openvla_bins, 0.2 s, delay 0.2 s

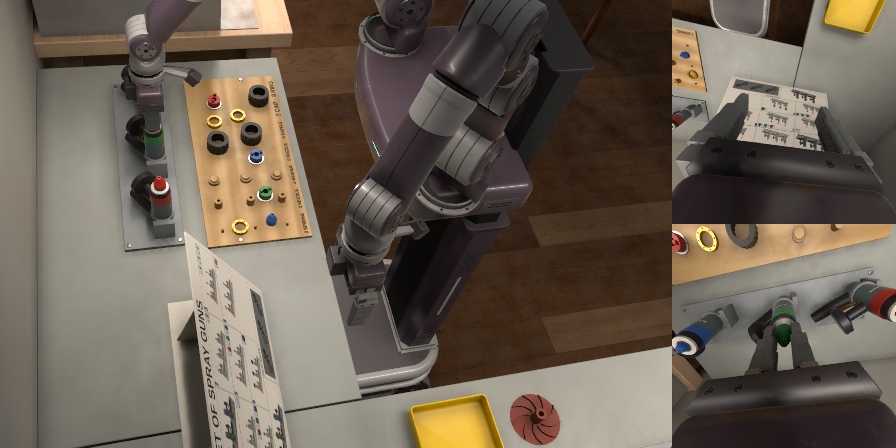R -384 -218 1474, -15 55 82, 22 83 -51, 23. L 21 101 1100, -15 55 82, 22 83 -52, 94. Base. Camera 1315, 15 -55 -82

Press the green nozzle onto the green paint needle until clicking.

128 131 132 128 128 128 26 128 128 128 128 128 128 255 128 128 128
